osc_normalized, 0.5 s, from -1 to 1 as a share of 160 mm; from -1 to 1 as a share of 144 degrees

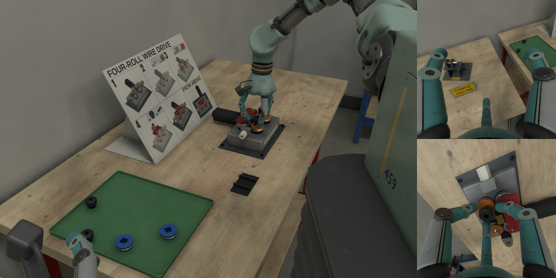R 215 -674 91, 1 1 -100, 26 -96 -1, 38, tips 0 -27 147, 24 14 147, -23 14 146. L 503 145 305, 69 -54 -47, -42 -84 35, 142, tips 0 82 147, 71 -41 147, -71 -41 147. Base. Camera 319 345 624, 4 -86 -51, -100 -5 0

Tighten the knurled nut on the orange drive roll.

[0.001, 0.001, 0.003, 0.001, -0.003, 0.431, 0.46, 0.000, 0.000, 0.000, 0.000, 0.000, 0.000, 0.000, 0.000, 0.000, 0.000, 0.000, 0.000, 0.000, 0.000, 0.000, -1.00, 0.000, 0.000, 0.000, 0.000, 0.000, 0.000, 0.000, 0.000, 0.000, 0.000, 0.000, 0.000]
